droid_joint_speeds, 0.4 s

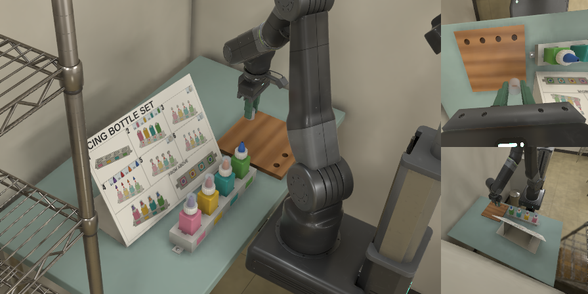R joints 31 30 102 0 48 -30, 378 -267 164, 0 -1 -100, 2 100 -1, 25. Torso joints 487. Base. Camera -210 1024 1242, 35 -67 -65, -86 -51 6

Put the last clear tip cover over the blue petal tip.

[-0.40, -0.41, 0.41, 0.00, 0.00, 0.40, 1.00, 0.000, 0.000, 0.000, 0.000]
